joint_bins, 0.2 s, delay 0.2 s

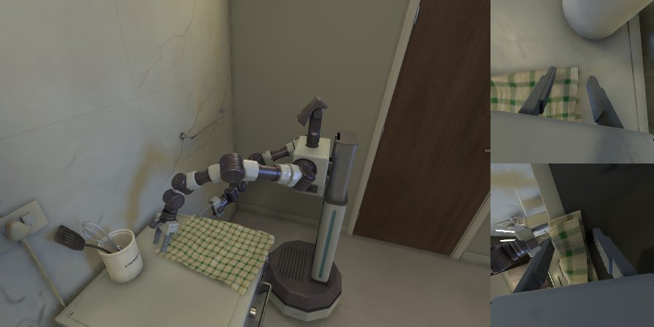R joints 69 -12 -103 66 7 -16 -14, 551 375 836, 41 88 -23, -9 -21 -97, 70. L joints -60 144 10 58 -44 22 2, 611 629 886, 19 43 -88, 91 -41 0, 55. Torso joints 600. Camera 15 1168 1683, 30 -83 -48, -94 -33 -1

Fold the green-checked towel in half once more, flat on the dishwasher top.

128 128 128 128 128 128 128 172 126 127 128 128 129 127 129 107 128
